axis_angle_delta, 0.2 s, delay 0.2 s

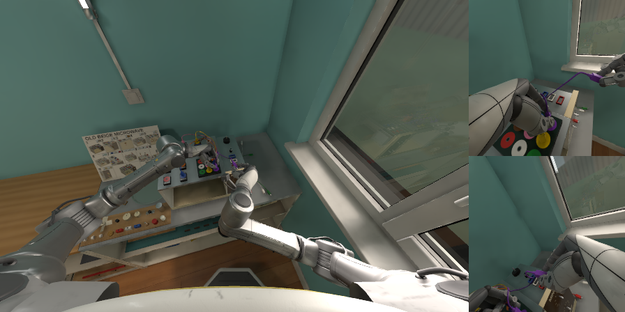R 525 -10 1116, 75 43 -50, 50 -86 1, 1, tips 16 38 135, 18 61 135, 7 48 69, -11 46 61. L 591 95 1046, -20 -43 -88, -86 50 -5, 0, tips 17 -42 133, 18 -63 135, 7 -48 68, -11 -47 60. Base. Head 0 49. Camera 130 1 1636, 66 0 -75, 0 -100 0

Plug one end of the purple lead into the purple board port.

right position: 0.1 0.0 0.0; gripper: 0.0; thumb: 0.1 0.9 -0.3; index: 0.0 -0.8 -0.2; middle: 0.0 0.0 -0.1; ring: 0.0 0.0 -0.1
left position: -0.1 -0.1 0.2; rotation: 0.61 0.79 0.00 0.3; thumb: 0.3 -2.8 -1.3; index: 0.4 2.9 -1.4; middle: 0.0 0.0 0.0; ring: 0.0 0.1 0.0
base: 0.0 0.0 0.0
head: -0.1 0.0
